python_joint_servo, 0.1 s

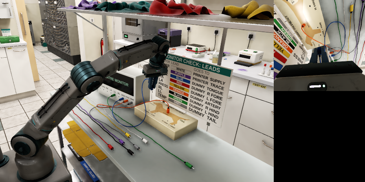R joints 42 40 54 54 -17 95 105, 628 -122 1049, 7 25 -97, -97 25 0, 12. Torso joints 351. Base. Camera -20 -827 1437, 56 72 -40, 79 -61 1
arm.servo_j([0.738, 0.692, 0.943, 0.941, -0.298, 1.653, 1.837])
arm.gripper.move(0.012)
torso.move(0.351)
base.move(0.000, 0.000, 0.000)

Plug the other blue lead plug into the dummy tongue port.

arm.servo_j([0.780, 0.744, 0.979, 0.998, -0.188, 1.526, 1.870])
arm.gripper.move(0.000)
